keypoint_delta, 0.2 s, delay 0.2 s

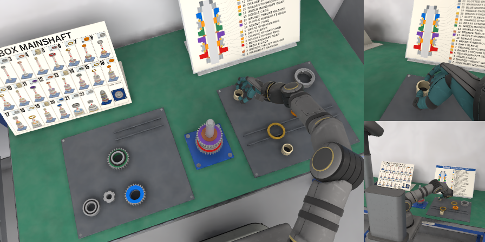R 145 966 542, -64 76 -10, -15 0 99, 17, tips 14 18 91, 14 59 91, 5 37 56. Base. Camera 983, -5 91 42, 100 5 0

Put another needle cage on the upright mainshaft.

R498485498498501514503501485t500504499i501494498m500500497
